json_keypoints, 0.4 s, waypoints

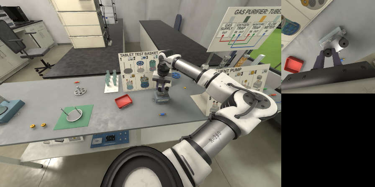R 733 -115 116, 0 0 -100, -23 -97 0, 24. Base. Camera 251 3 558, 70 2 -72, 3 -100 0
{"arm": {"points": [733.5, -115.0, 235.7, 738.2, -93.3, 115.7, 728.0, -136.2, 115.7]}, "base": [0.0, 0.0, 0.000]}

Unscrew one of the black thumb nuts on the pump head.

{"arm": {"points": [733.5, -115.7, 235.6, 727.3, -108.2, 115.6, 741.0, -123.0, 115.7]}, "base": [0.0, -0.1, 0.000]}
